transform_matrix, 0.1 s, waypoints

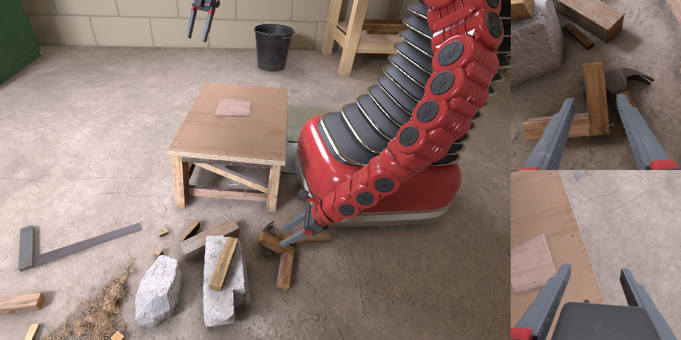R 657 -350 482, 28 40 -88, 82 -57 0, 62. L 381 306 97, 57 -18 -80, -30 -95 0, 52. Camera 559 871 823, -10 -77 -63, -99 9 5
right matrix: 0.499 0.821 0.277 0.657 0.720 -0.570 0.396 -0.350 0.483 0.002 -0.876 0.482; gripper: 0.062
left matrix: 0.763 -0.303 0.571 0.381 -0.243 -0.953 -0.180 0.306 0.598 -0.001 -0.801 0.097; gripper: 0.052

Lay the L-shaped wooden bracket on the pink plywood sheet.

right matrix: 0.492 0.829 0.268 0.658 0.725 -0.560 0.401 -0.351 0.482 -0.003 -0.876 0.482
left matrix: 0.772 -0.293 0.564 0.409 -0.240 -0.956 -0.169 0.298 0.589 -0.004 -0.808 0.058
